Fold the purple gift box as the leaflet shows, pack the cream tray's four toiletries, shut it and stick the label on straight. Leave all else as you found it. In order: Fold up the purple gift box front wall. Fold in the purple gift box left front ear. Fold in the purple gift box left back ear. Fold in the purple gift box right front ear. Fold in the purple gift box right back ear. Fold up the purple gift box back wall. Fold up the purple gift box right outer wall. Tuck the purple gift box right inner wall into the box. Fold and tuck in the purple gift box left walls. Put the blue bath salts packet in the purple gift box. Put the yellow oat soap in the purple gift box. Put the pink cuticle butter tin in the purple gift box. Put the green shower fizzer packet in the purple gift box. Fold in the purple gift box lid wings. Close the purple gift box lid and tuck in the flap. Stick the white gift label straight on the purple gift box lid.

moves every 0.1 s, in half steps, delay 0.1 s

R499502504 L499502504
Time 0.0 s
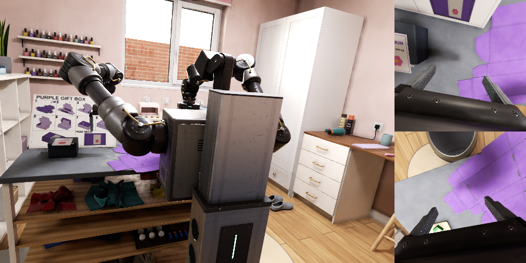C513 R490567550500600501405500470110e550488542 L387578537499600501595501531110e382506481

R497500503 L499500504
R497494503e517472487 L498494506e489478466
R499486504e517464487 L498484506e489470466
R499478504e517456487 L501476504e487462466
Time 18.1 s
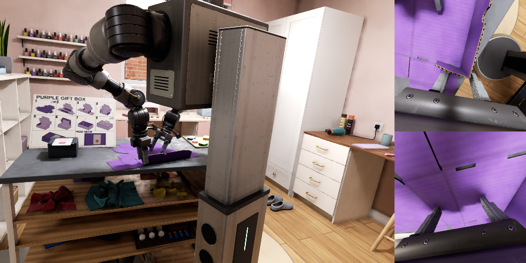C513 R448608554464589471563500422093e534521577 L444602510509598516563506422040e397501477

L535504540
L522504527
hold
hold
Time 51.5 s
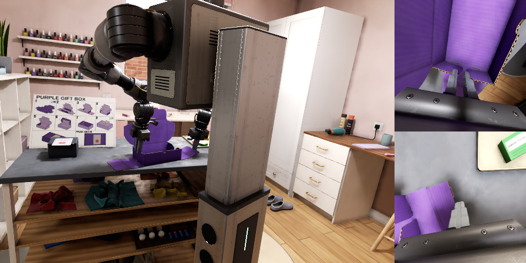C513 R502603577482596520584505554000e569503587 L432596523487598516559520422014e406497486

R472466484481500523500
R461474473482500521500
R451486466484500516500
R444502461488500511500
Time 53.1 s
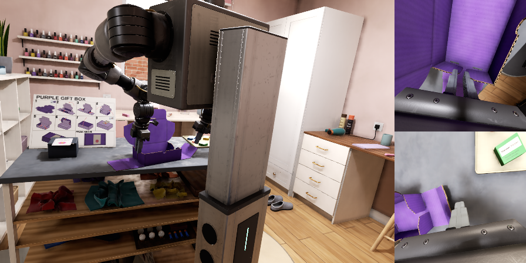C513 R504595579469595510582521553000e582498586 L432596523487598516559521422014e406497486

hold
hold
hold
hold
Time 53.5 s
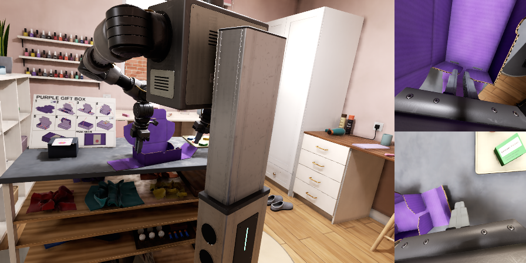C513 R504595579469595510582521553000e582498586 L432596523488598516559520422014e406497486

R499510502
R501510503
hold
hold
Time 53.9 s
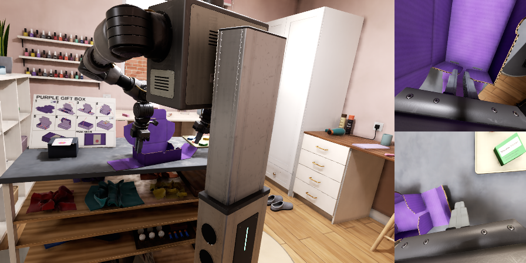C513 R504595579469595510582521553000e583498586 L432596523488598516559520422014e406497486

hold
R497542501497502501500
R497570497
R488570487497502501500
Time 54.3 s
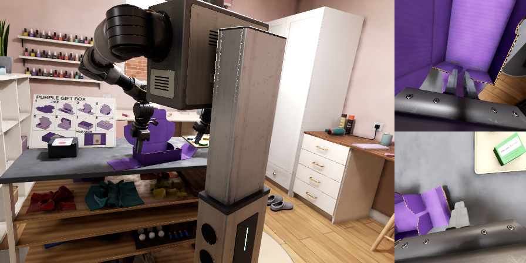C513 R504597579469595510582521553000e582499585 L432596523488598516559520422014e406497486

R473554480
R462534474501500496500
R459520471506500489500e385516513
R461514472511502481500
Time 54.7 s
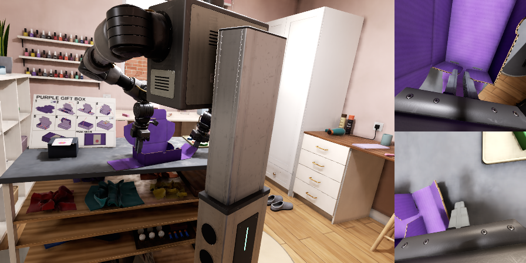C513 R500608575469595510582521553000e575507585 L432596523487598516559520422014e406497486

R468514476514500477500
R477512486512500483500
R486510493
R491510495
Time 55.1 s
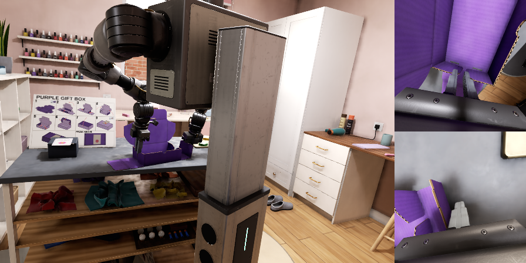C513 R493608569481596520584506554000e559509586 L432596523488598516559520422014e406497486

R491510495499500497500
R489512494
R487510495
R491504497495500502500
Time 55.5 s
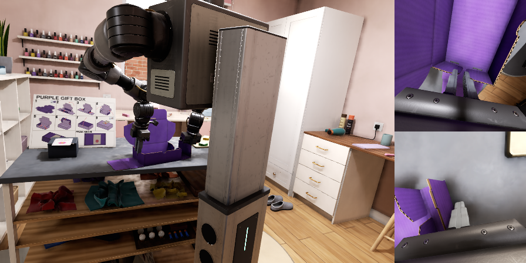C513 R491608568482596521584504554000e555510586 L432596523487598516559520422014e406497486

R494496498490500509500
R492490497486500516500
R491486497482502521500
R486482493479502524500
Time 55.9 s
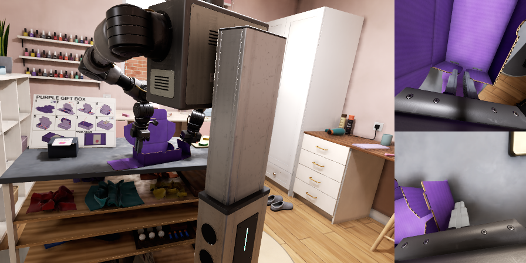C513 R490605567474596515583514553000e563508586 L432596523487598516559520422014e406497486

R481478489479500524500
R472478482483500519500
R464478475487500512500
R457484470
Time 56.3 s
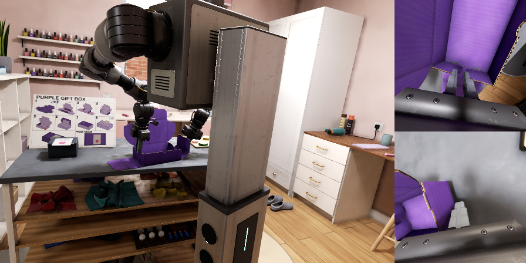C513 R487600564461592505580532550000e570507586 L433596523487598516559520422014e406497486

R459492473498500499500
R473500486
R488506498
hold
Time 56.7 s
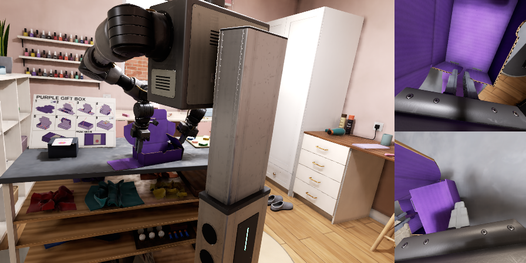C513 R480595559459591503580534550000e565507586 L432596523488598516559521422014e406497486

hold
R508498520507494509521e466492505
R509486529519492519540
R500488530519498526540
